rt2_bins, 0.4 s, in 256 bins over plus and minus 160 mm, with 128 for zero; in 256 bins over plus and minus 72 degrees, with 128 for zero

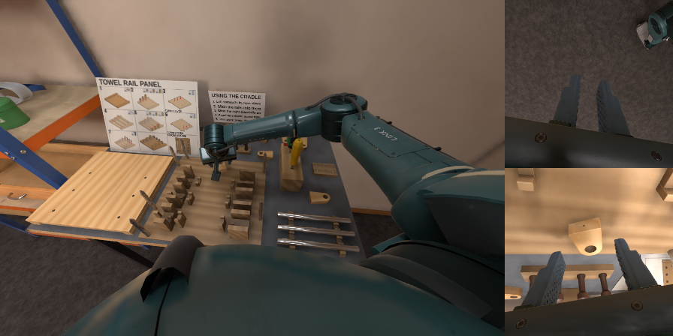R 565 -66 63, 45 -4 -89, 10 100 0, 57. L 288 418 166, -1 1 -100, -71 -70 0, 20. Base. Head -20 48. Camera 103 -27 528, 63 -23 -74, -34 -94 0

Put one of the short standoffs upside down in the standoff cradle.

0 128 128 124 128 128 128 124 128 128 128 128 128 128 210 128 128 128 128 128
